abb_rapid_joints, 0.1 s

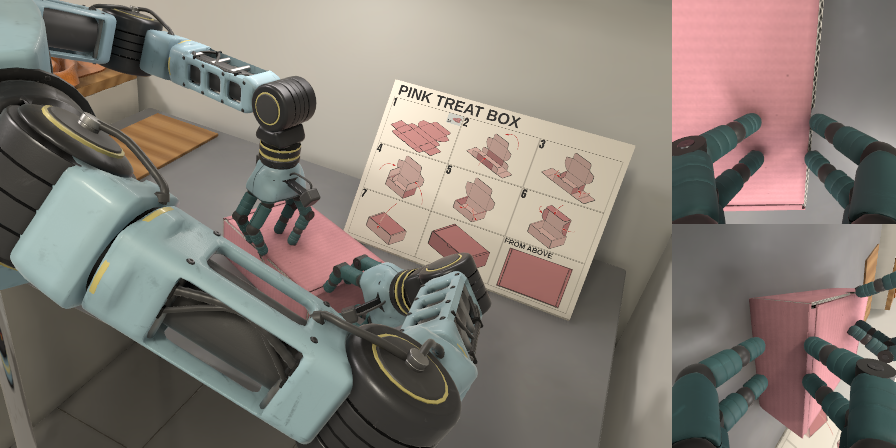R joints 53 54 -75 89 122 -56 -82, 465 -128 66, -4 77 -63, -4 63 78, 31, tips 18 -23 131, 19 25 131, -19 24 132, -19 -23 131. L joints 71 22 -84 96 73 -91 77, 430 26 91, -2 0 -100, -100 -5 2, 39, tips 18 29 130, 19 -26 130, -19 -26 130, -19 27 130. Torso joints 674. Base. Camera -2 -638 633, 54 65 -54, 81 -58 11
T_ROB_R: MoveAbsJ [52.7,53.9,-74.6,88.7,121.5,-55.9,-82.5], vmax, fine, tool0;
T_ROB_R: g_MoveTo 31.4;
T_ROB_R: Set_thumb [18.5,-23.1,131.1];
T_ROB_R: Set_index [18.6,24.5,131.4];
T_ROB_R: Set_middle [-18.6,24.5,131.6];
T_ROB_R: Set_ring [-18.6,-22.8,130.7];
T_ROB_L: MoveAbsJ [70.9,21.7,-84.3,96.2,73.4,-90.6,76.6], vmax, fine, tool0;
T_ROB_L: g_MoveTo 38.7;
T_ROB_L: Set_thumb [18.5,28.5,130.3];
T_ROB_L: Set_index [18.6,-26.4,129.9];
T_ROB_L: Set_middle [-18.6,-25.7,129.9];
T_ROB_L: Set_ring [-18.6,26.7,130.3];
Set_torso [674.1];
Set_base [0.0,0.0,0.0];

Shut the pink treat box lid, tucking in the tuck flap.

T_ROB_R: MoveAbsJ [52.9,53.3,-75.3,88.4,120.5,-55.6,-81.8], vmax, fine, tool0;
T_ROB_R: g_MoveTo 16.2;
T_ROB_R: Set_thumb [18.5,-23.6,131.1];
T_ROB_R: Set_index [18.6,15.5,130.4];
T_ROB_R: Set_middle [-18.6,16.4,130.5];
T_ROB_R: Set_ring [-18.6,-23.8,130.5];
T_ROB_L: MoveAbsJ [70.2,20.8,-83.6,92.6,76.2,-91.1,73.9], vmax, fine, tool0;
T_ROB_L: g_MoveTo 60.1;
T_ROB_L: Set_thumb [18.5,38.5,131.3];
T_ROB_L: Set_index [18.6,-40.4,130.9];
T_ROB_L: Set_middle [-18.6,-40.8,130.9];
T_ROB_L: Set_ring [-18.6,37.0,131.6];
